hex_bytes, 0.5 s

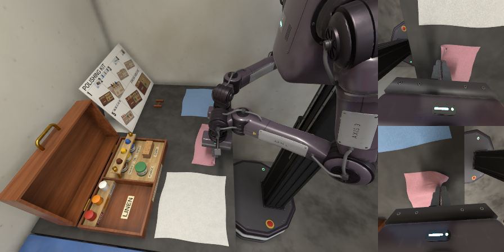R 109 661 574, -1 100 -1, 98 1 -22, 2. L 79 662 436, -1 100 1, -98 -1 21, 2. Base. Camera 1508, -4 74 67, 100 5 0

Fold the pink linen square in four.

80182B81F800800800F607FE7D881E800800800FB9800800800
